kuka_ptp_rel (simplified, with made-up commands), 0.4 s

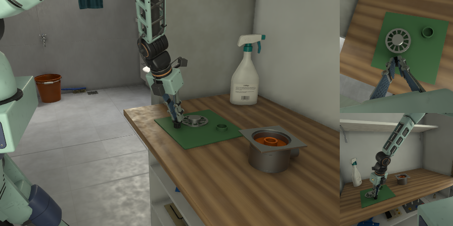R joints 9 56 44 114 75 -24 72, 505 273 53, 32 27 -91, 65 -76 0, 11. Torso joints 378. Camera 274 -663 449, 20 91 -37, 98 -22 -1

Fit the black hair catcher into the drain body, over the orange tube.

PTP_REL {A1 2.45, A2 -5.77, A3 1.05, A4 1.03, A5 9.90, A6 1.03, A7 -5.91}
GRIP(7.4)
